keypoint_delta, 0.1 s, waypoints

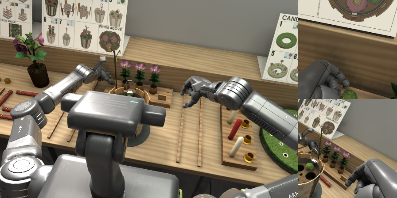R 162 621 592, -38 92 11, -11 -17 98, 22, tips 15 21 125, 15 73 126, 7 43 74, -10 40 66, -22 39 60. L -145 875 954, 62 76 17, 36 -8 -93, 26, tips 15 -19 124, 15 -75 126, 6 -43 74, -10 -40 66, -21 -39 60. Base. Camera 1796, 4 73 68, 100 -6 0

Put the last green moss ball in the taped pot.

R499500499501501497500499505t500500500i500500500m500500500r500500500l500500500 L501509501497500502501499494t500500500i500500500m500500500r500500500l500500500 B500500500
